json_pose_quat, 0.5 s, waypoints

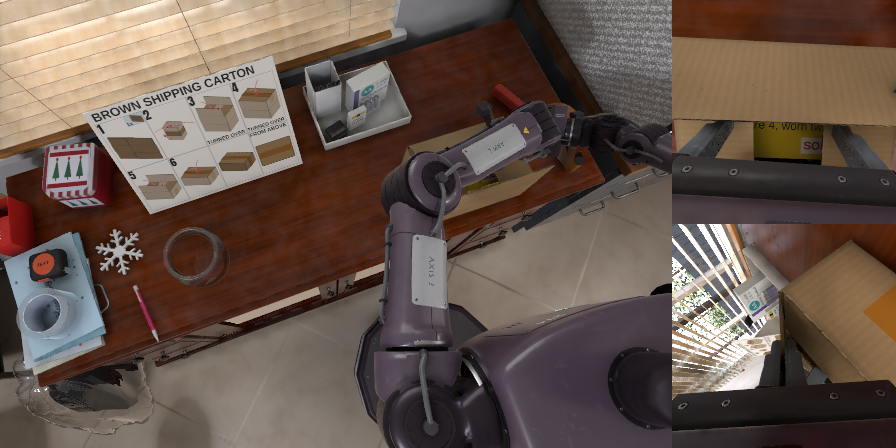R 553 -248 136, 50 78 -37, -56 -2 -82, 3. L 507 -139 121, 26 0 -97, 0 -100 0, 110. Base. Camera 189 297 1065, 26 -8 -96, -28 -96 0
{"right": {"position": [0.553, -0.248, 0.136], "rotation": [0.563, -0.715, 0.414, -0.024], "gripper": 0.003}, "left": {"position": [0.507, -0.139, 0.121], "rotation": [0.002, 0.991, -0.002, 0.130], "gripper": 0.110}, "base": [0.000, 0.000, 0.000]}

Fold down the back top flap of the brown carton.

{"right": {"position": [0.548, -0.249, 0.131], "rotation": [0.586, -0.711, 0.385, -0.056], "gripper": 0.000}, "left": {"position": [0.484, -0.136, 0.187], "rotation": [0.030, 0.984, -0.057, 0.163], "gripper": 0.064}}
